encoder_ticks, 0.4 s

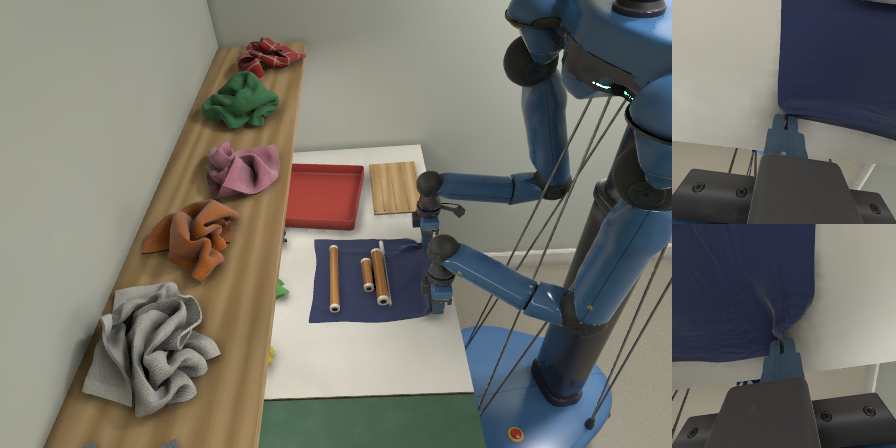R joints 13 -25 122 0 -97 -4, 276 -259 785, 0 0 -100, -14 -99 0, 2. L joints -44 -4 104 0 -100 33, 319 -16 785, 0 0 -100, -20 -98 0, 2. Torso joints 689. Base. Camera 630 750 1855, -6 -73 -68, -98 16 -8
2193,1767,3430,2049,945,1997,2,1549,2006,3230,2052,908,2418,2,689,0,0,2048

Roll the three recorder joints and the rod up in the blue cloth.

2210,1754,3423,2049,966,1991,30,1547,1988,3232,2052,924,2437,30,689,0,0,2048
